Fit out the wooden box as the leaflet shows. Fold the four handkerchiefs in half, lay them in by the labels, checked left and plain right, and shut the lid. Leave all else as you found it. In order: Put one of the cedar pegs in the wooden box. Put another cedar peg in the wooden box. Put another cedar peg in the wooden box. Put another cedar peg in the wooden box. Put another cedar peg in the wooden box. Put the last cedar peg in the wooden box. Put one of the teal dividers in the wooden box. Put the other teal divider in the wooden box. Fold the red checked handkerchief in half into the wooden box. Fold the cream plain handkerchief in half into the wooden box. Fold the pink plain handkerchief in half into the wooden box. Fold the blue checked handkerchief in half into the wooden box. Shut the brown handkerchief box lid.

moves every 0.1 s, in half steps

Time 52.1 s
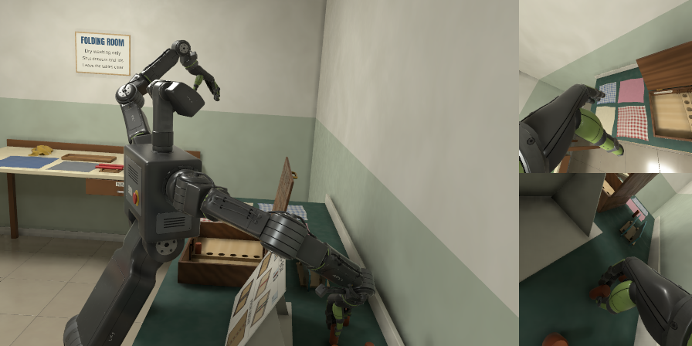C513 R565684549500600500481500598021t515527625i524561626m506563626r490540566l479539560e519594497 L443537739500600501412501452096t515512623i521394624m504394625r487393622l472396602e375539699

R499500499t503525491i498491496m500492496r500500497l501500497
Rt503527490i498488495m499489495l501500497
Rt503525491i498487495m499488495r500500497l501500497
Rr500500497
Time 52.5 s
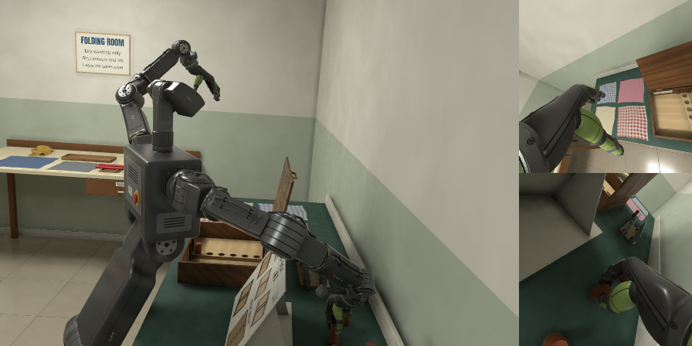C513 R565684549500600500481500598018t515530624i524562625m506564625r490540563l479539557e519594497 L443537738500600501412501452096t515512623i521394624m504394625r487393622l472396602e375539699

Rl500500498
Ri497487496r500500497l500500498
hold
R499494499r500501497l500501498
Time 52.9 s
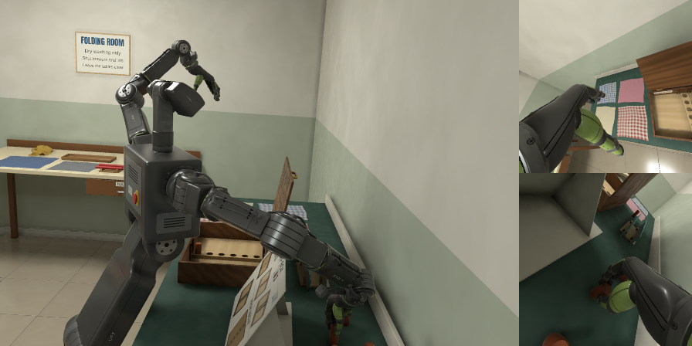C513 R565684549500600500481500598018t515530624i524562625m506564625r491540559l479539554e519594497 L443537738500600501412501452096t515512623i521394624m504394625r487393622l472396602e375539699

R499472499
R497446500
R497418500r499501499l500501499
R497400500
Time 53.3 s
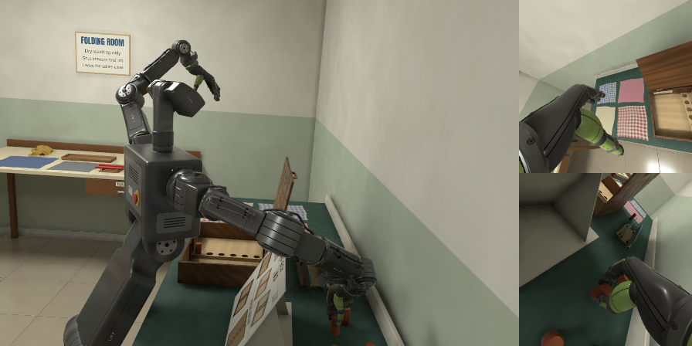C513 R565674549500600500481500598018t515530624i524562625m506564625r490541557l479540552e516591493 L443537738500600501412501452096t515512623i521394624m504394625r487393622l472396602e375539699

R497390500500502500500
R496390502500504500500r500501499l500501499
R494392503500506500500
R496392504499508501500
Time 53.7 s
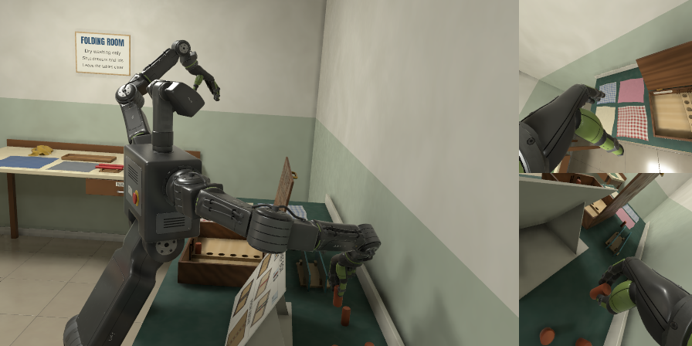C513 R565651550501600500484500599018t515530624i524562625m506564625r490542556l478542551e510588488 L443537738500600501412501452096t515512623i521394624m504394625r487393622l472396602e375539699

R494390506500510503500
R494392506501510501500
R490396507500510500500
R485400510500510500500e496484499
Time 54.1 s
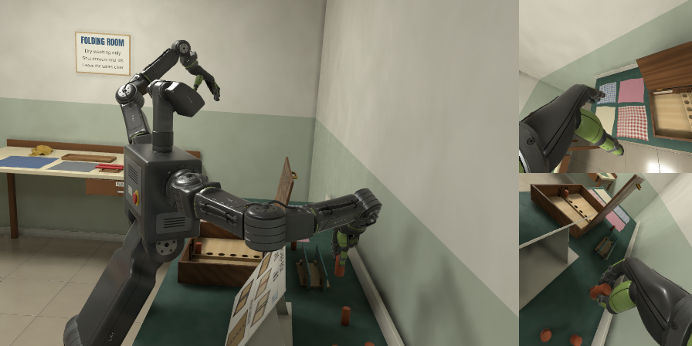C513 R564628551500600500491500600018t515530624i524562625m506564625r490542556l478542551e508586486 L443537738500600501412501452096t515512623i521394624m504394625r487393622l472396602e375539699

R468412522500508500500e496486499
R454428534500508500500e490490496
R435448545500510500500
R421460554500510500500
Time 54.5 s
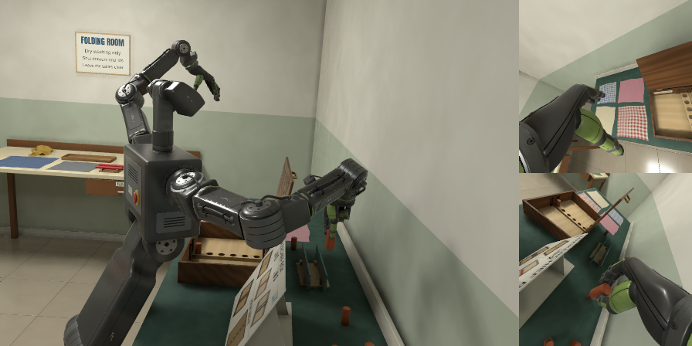C513 R555612558501600500498500600018t515530624i524562625m506564625r490542556l478542551e506584485 L443537738500600501412501452096t515512623i521394624m504394625r487393622l472396602e374539699

R415466557501508501500
R415468560501508501500
R418474563501508501500
R420480564500508503500
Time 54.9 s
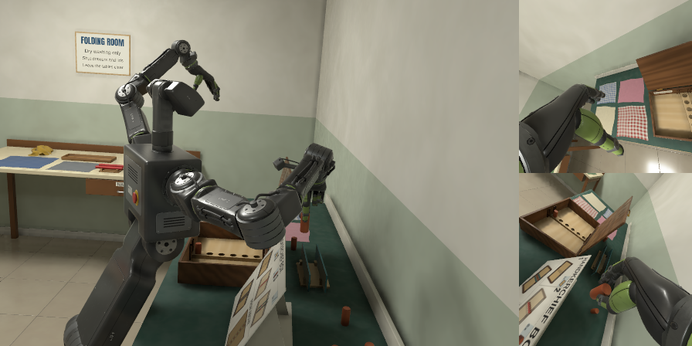C513 R537605571501600500504500600018t515530624i524562625m506564625r490542556l478542551e506583485 L443537738500600501412501452096t515512623i521394624m504394625r487393622l472396602e374539699

R425492570501506501500
R430504577500504500500
R434512581500504500500e539460540
R437516584501504501500
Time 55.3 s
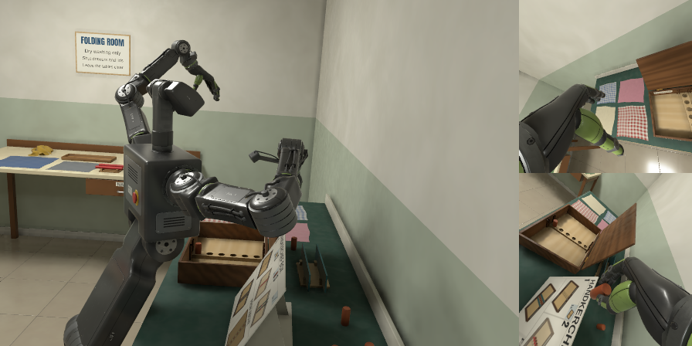C513 R521606588501600499508501600018t515530624i524562625m506564625r490542556l478542551e513577491 L443537738500600501412501452096t515512623i521394624m504394625r487393622l472396602e374539699

R437518584501504501500
R436520585501504501500
R436518585e549446591
R438518582501504501500e543446599
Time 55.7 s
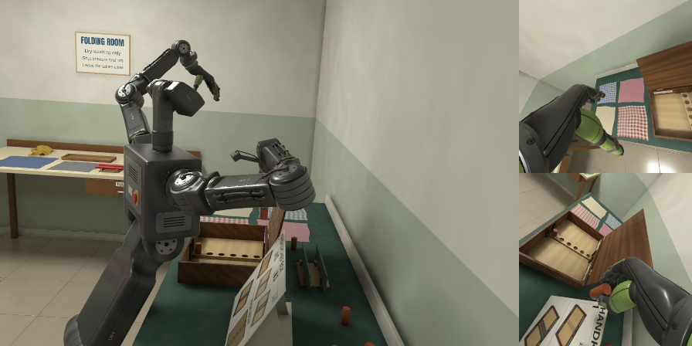C513 R508610606500600499510501599018t515530624i524562625m506564625r490542556l478542551e524566508 L443537739500600501412501452096t515512623i521394624m504394625r487393622l472396602e374539699

R449514565t502524491r500501499e532458588
R463510545e520472566
R482504522
R494500503
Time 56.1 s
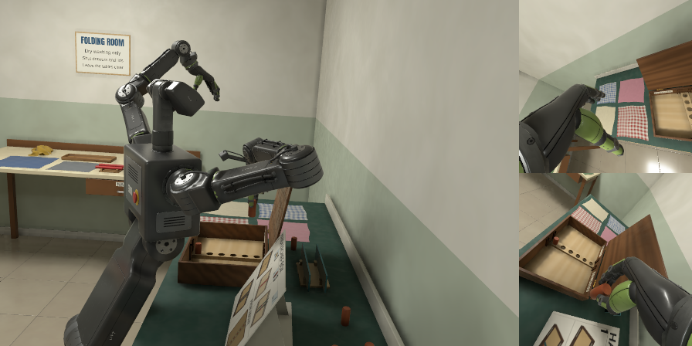C513 R500613618500600499512501599017t515530624i524562625m506564625r490543556l478542551e529559523 L443537739500600501412501452096t515512623i521394624m504394625r487393622l472396602e374539699

hold
hold
hold
hold
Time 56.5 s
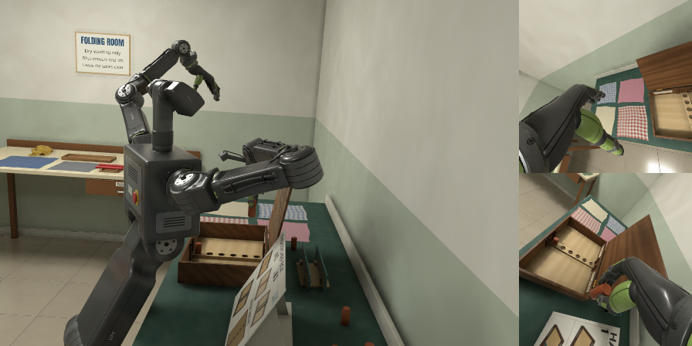C513 R500613617500600500512500599017t515530624i524562625m506564625r490543556l478542551e529559523 L443537739500600501412501452096t515512623i521394624m504394625r487393622l472396602e374539699

R500498497
R501498496
hold
hold
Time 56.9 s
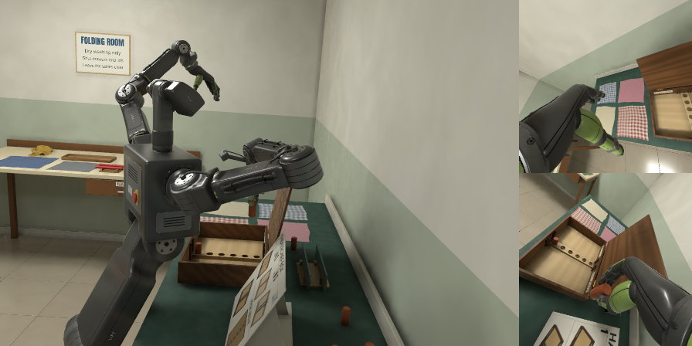C513 R500613617500600500512500599017t515530624i524562625m506564625r490543556l478542551e528559523 L443537739500600501412501452096t515512623i521394624m504394625r487393622l472396602e374539699

hold
hold
R500500497
R502502504
R506508514
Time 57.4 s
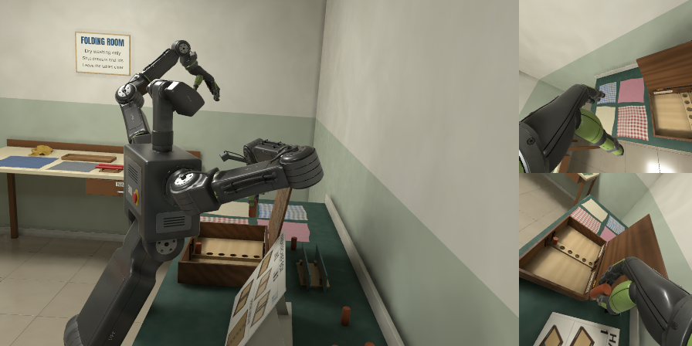C513 R500613618500600500512500599017t515530624i524562625m506564625r490543556l478542551e529559523 L443537739500600501412501452096t515512623i521394624m504394625r487393622l472396602e374539699

R508516527e516512532
R509528539500498500500e524522548
R510538554e527530564
R507548568501496499500e527536579
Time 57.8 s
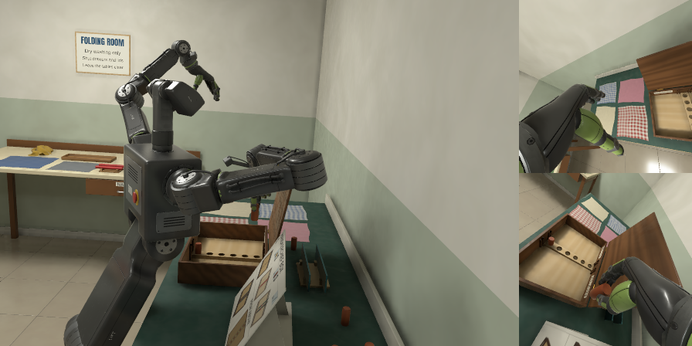C513 R502620628500600499511501599017t515530624i524562625m506564625r490543556l478542551e533563533 L443537739500600501412501452096t515512623i521394624m504394625r487393622l472396602e374539699

R499560579501496499500e526550594
R488570585501496499500e521562606
R474576588501494499500e511572613
R458578590501494499500e501582615
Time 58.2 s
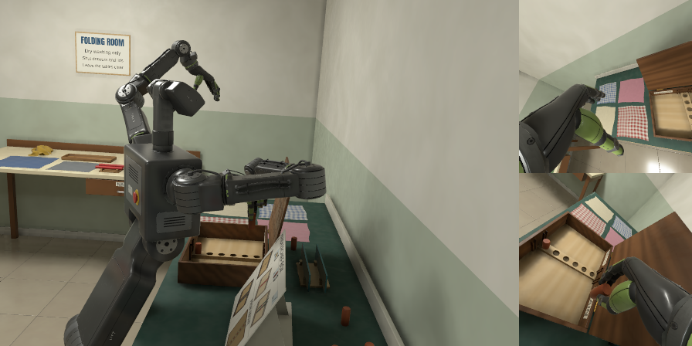C513 R499636648500600499506501600017t515530624i524562625m506564625r490543556l478542551e538576555 L443537739500600501412501452096t515512623i521394624m504394625r487393622l472396602e374539699

R446576589501494499500e487584618
R434572584501494499500e474584611
R426568578501494499500i498486495e463578606
R418562571e454574597
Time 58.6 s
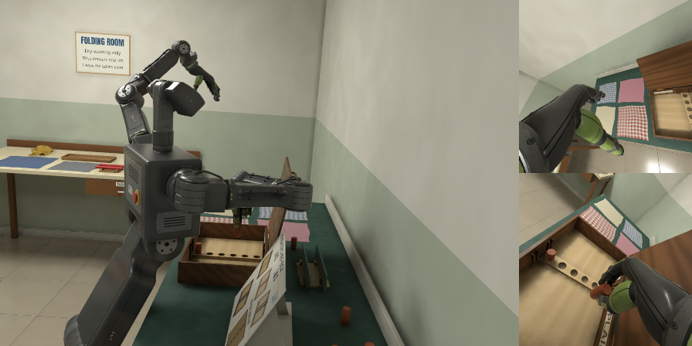C513 R484652666501600499502501600017t515530624i524561625m506564625r490543556l478542551e533593579 L443537739500600501412501452096t515512623i521394624m504394625r487393622l472396602e374539699

R418550563501498499500e447566588
R419540553501498499500e445558575
R425530544e445550564
R433522536503498500500e450538552
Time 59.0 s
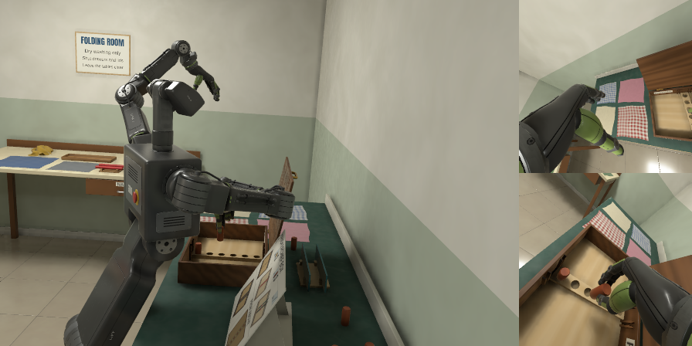C513 R468661678501600499501501600017t515530624i525561625m506564625r490543556l478542551e521606595 L443537739500600501412501452096t515512623i521394624m504394625r487393622l472396602e374539699

R444514527e457526542
R459510517e465522531
R475504509e476516519
R489500503
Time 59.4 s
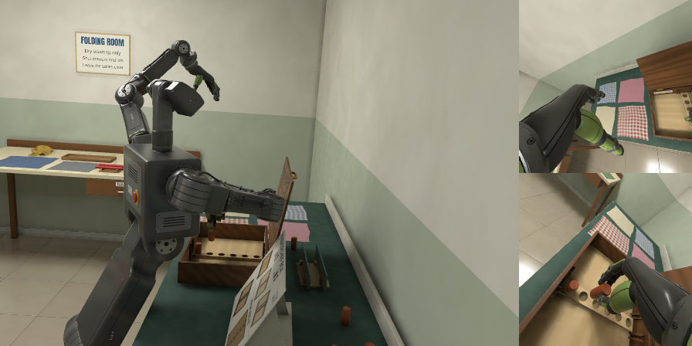C513 R460663682501600500500500600017t515530624i525561625m506564625r490543556l478542551e515611602 L443537739500600501412501452096t515512623i521394624m504394625r487393622l472396602e374539699

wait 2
R498498496
hold
R498498496
R497498494
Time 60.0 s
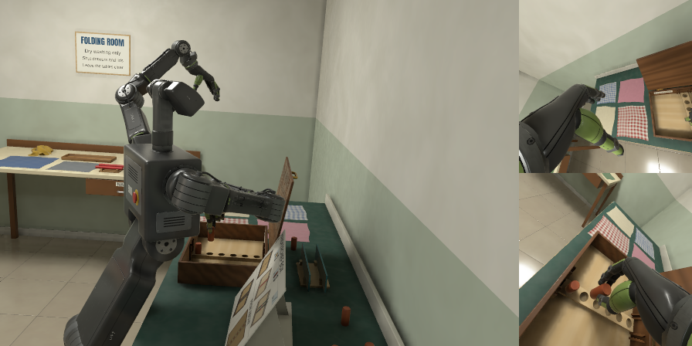C513 R460663681501600500500500600017t515530624i525561625m506564625r490543556l478542551e514611602 L443537739500600501412501452096t515512623i521394624m504394625r487393622l472396602e374539699

hold
hold
Rt504524492i496486495
Re500480508
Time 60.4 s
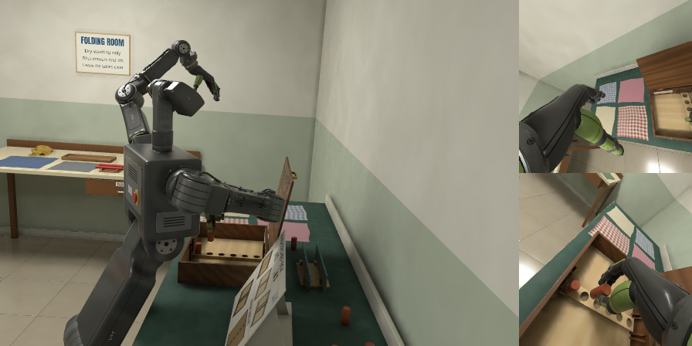C513 R459663681501600500500500600017t515530624i524561625m506564625r490543556l478542551e514611602 L443537739500600501412501452096t515512623i521394624m504394625r487393622l472396602e374539699

Re505446515
Re502424521
R499496499e495424523
Re492422520
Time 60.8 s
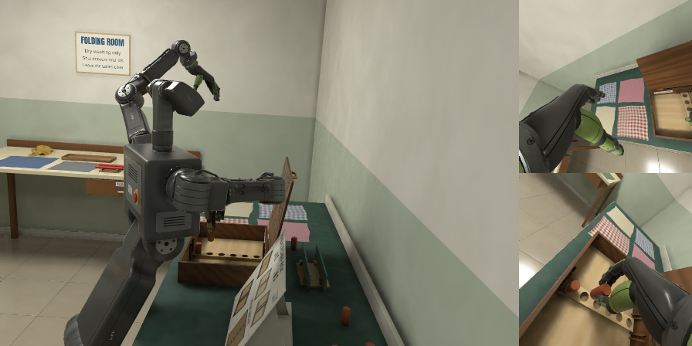C513 R459663681501600500500500600018t515530624i523562625m505563625r490543556l478542551e515597605 L443537739500600501412501452096t515512623i521394624m504394625r487393622l472396602e374539699

Re485424522
Re476424522
Re471426522
R498498496e467434521
